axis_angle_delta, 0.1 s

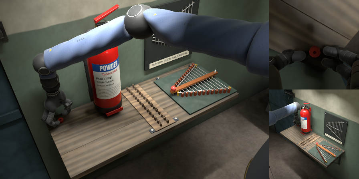R 994 -327 24, 7 -5 -100, 20 98 -3, 38, tips 0 -31 159, 15 29 160, -15 29 160. Base. Camera 289 333 925, 31 -71 -63, -92 -39 -2

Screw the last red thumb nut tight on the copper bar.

position: 0.0 0.0 -1.4; rotation: -1.00 -0.07 0.06 0.4; gripper: 3.8; thumb: 0.0 0.0 0.0; index: 0.0 0.0 0.0; middle: 0.0 0.0 0.0
